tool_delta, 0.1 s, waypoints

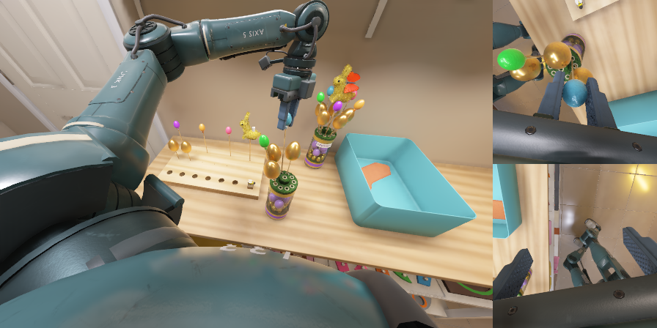R 530 116 -5, 0 100 -1, 15 -1 -99, 110. L 107 245 394, -6 99 -13, 73 13 67, 25. Base. Head 37 46. Camera 600, 0 72 70, 100 0 0

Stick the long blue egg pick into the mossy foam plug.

R500499501500500499500 L497499521500501500496 B500500500 E497500
